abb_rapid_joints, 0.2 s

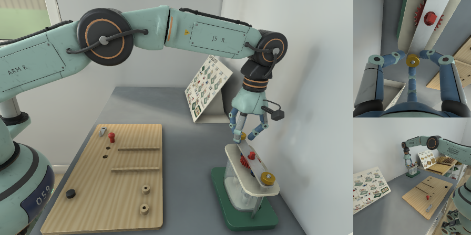R joints -3 58 36 0 81 -166, 687 36 174, 0 0 -100, -98 18 0, 38, tips 0 -27 146, 23 13 147, -23 13 147. Torso joints 313. Base. Camera 439 -411 492, 9 86 -49, 100 -8 4
MoveAbsJ [-3.0,57.8,36.1,0.0,81.1,-166.4], vmax, fine, tool0;
g_MoveTo 37.5;
Set_thumb [0.0,-26.8,146.4];
Set_index [23.2,13.5,146.7];
Set_middle [-23.1,13.3,146.6];
Set_torso [313.2];
Set_base [0.0,0.0,0.0];

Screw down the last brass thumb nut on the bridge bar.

MoveAbsJ [-2.9,57.7,36.3,0.0,81.0,-166.2], vmax, fine, tool0;
g_MoveTo 30.7;
Set_thumb [0.0,-21.8,146.4];
Set_index [18.7,11.0,146.7];
Set_middle [-19.1,10.8,146.6];
Set_base [0.1,0.0,0.0];
